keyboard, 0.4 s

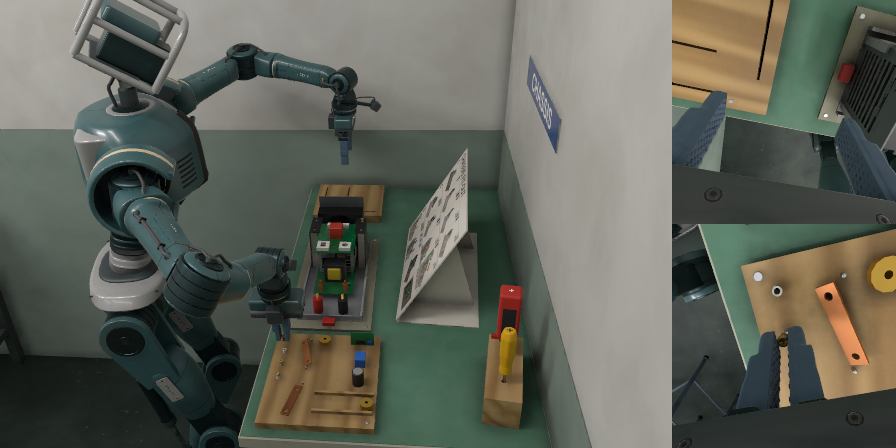R -158 948 1127, 3 99 12, 99 -2 -10, 8. L -4 780 1695, 0 100 0, -11 0 -99, 84. Base. Camera 995, -2 51 86, 100 4 0

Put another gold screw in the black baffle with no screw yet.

R> d15 r31 w80 x1
